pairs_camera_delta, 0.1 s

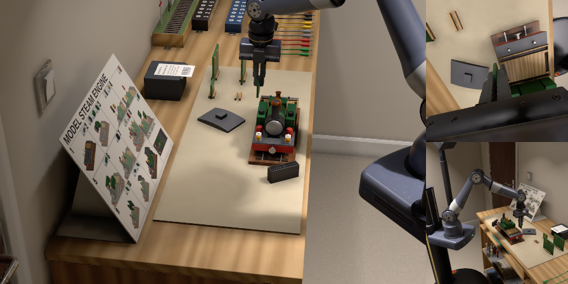R 129 -171 1991, -1 84 54, 99 9 -13, 5. Base. Camera 1904, 0 -84 -54

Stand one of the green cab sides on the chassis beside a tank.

position x=+7 y=+19 z=-9 rotation rx=-0.3 ry=+0.1 rz=-0.1 grip=-4 | base forward=+0 left=+0 turn_left=+0.0
